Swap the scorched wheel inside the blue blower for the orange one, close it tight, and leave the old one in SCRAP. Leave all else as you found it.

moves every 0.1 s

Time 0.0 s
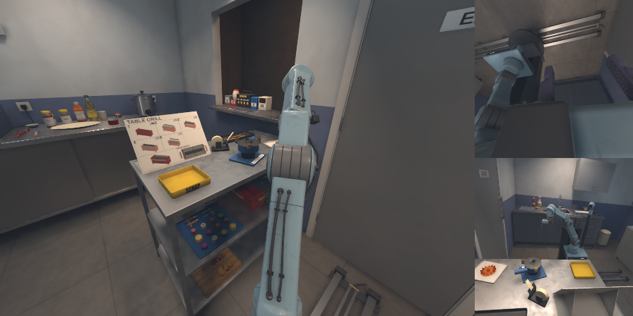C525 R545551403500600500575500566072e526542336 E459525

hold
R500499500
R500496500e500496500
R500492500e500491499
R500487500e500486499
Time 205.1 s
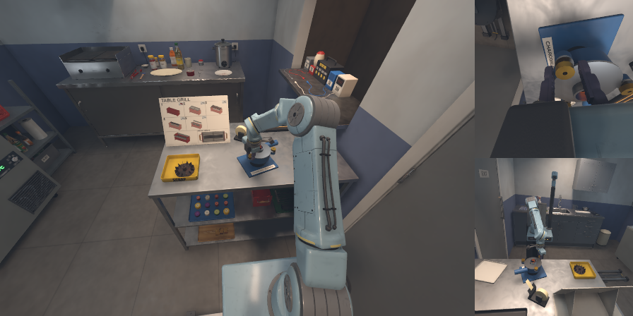C544 R515651405500600500447500585034e543554343 E494544

R501500502500481500500
R499500503
hold
R500500500
R499500499500512500500
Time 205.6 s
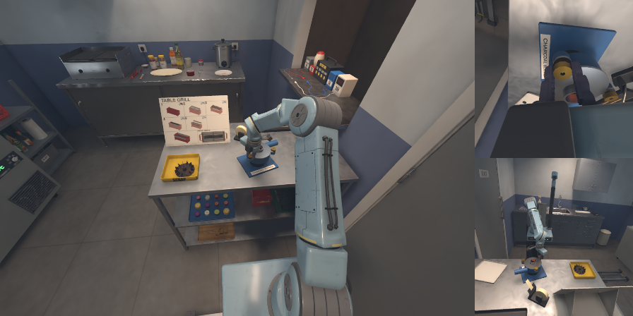C544 R515651406500600500433500574024e544555344 E494544

R498500498500526501493
R496500498500539501504
R495500498500549500500
R494500499500555500500
R494500500500556500500
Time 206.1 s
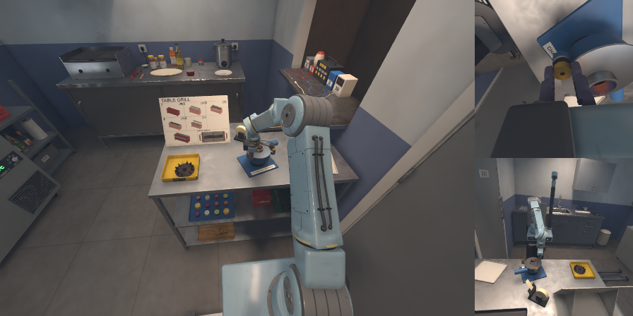C544 R513651406500600500503500600024e537553343 E494544

R495500501500556501500
R495500503500558501500
R496500504500557500500
R496500505500557500500
R498500505500557500500
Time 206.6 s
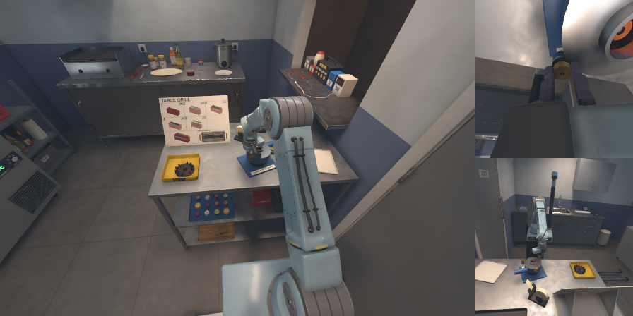C544 R510651407500600500590500543024e525553342 E494544

R499500506500556500500
R500500506500557501500
R501500506500557501500
R503500505500557501500
R504500505500556501500
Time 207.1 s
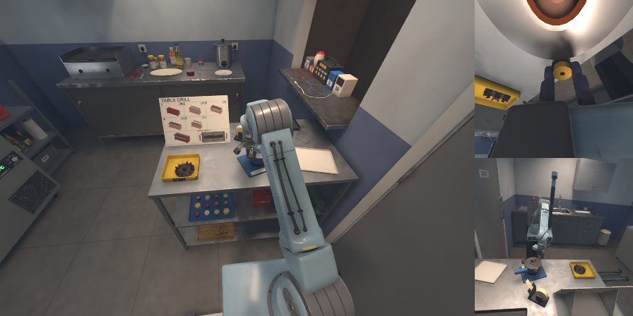C544 R511651410500600500581500441024e514556342 E494544

R505500504500557500500
R505500503500557500500
R506500501500556500500
R506500500500557500500e479509498
R506500499500556500500e479509498
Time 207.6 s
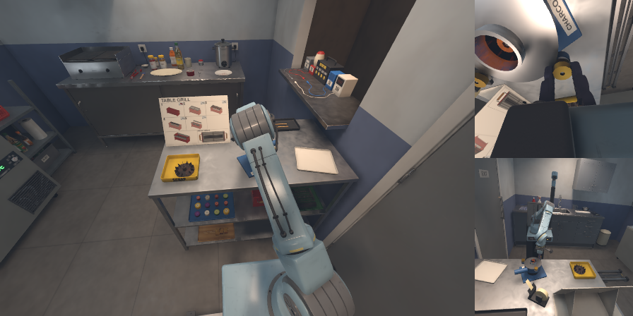C544 R514651412500600500484500401024e504560341 E494544

R506500498500556500500e481509497
R505500497500557500500e480510497
R504501496500558500500
R503501495500558500500
R502501494500557500500
